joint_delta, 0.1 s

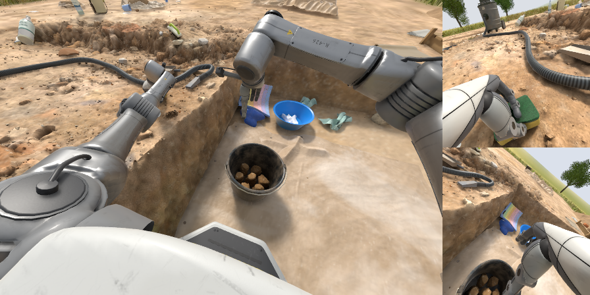R joints 93 24 -65 86 -123 91 -103, 622 107 605, 0 0 -100, 100 0 0, 104, tips 9 -10 133, 25 112 135, 7 113 135, -11 113 131. L joints 58 41 -20 25 13 -64 98, 785 693 441, 37 -1 -93, 11 -99 6, 25, tips 13 -18 134, 21 -38 116, 6 -81 136, -11 -80 132. Torso joints 257. Camera 127 28 950, 59 22 -77, 35 -94 0

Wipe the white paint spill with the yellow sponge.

L448521541625488435484485t501495500i500500501m500504499r500503500
